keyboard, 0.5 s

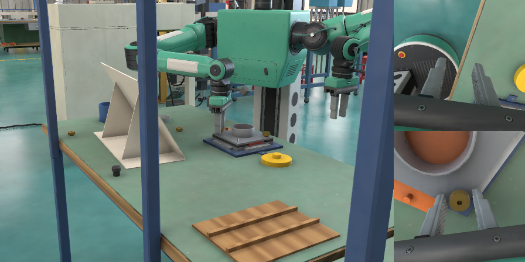R 82 428 1505, 0 100 0, -32 0 -95, 35. L 452 344 1386, -1 100 2, -79 0 -61, 35. Base. Camera 1262, 0 28 96, 100 -1 0

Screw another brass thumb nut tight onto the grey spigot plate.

R> q63
